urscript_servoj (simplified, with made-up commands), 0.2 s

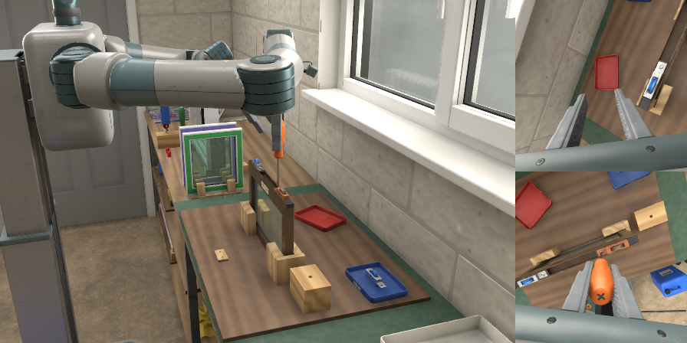R joints 92 42 -84 115 -86 95 103, 545 -195 374, 0 0 -100, -51 -86 0, 27. L joints 75 32 -75 127 -128 92 25, 597 67 356, 52 -17 -83, -78 -48 -39, 46. Torso joints 836. Base. Camera 122 -1388 782, 27 89 -36, 95 -30 -1
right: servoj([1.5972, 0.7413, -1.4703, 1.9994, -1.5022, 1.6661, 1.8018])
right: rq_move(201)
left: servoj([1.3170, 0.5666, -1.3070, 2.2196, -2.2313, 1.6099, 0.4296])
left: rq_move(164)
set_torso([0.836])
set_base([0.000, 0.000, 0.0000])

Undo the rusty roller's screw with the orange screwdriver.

right: servoj([1.5925, 0.7435, -1.4784, 2.0103, -1.5177, 1.6563, 2.1314])
right: rq_move(221)
left: servoj([1.3161, 0.5668, -1.3076, 2.2194, -2.2323, 1.6092, 0.4296])
set_base([0.000, 0.000, 0.0002])
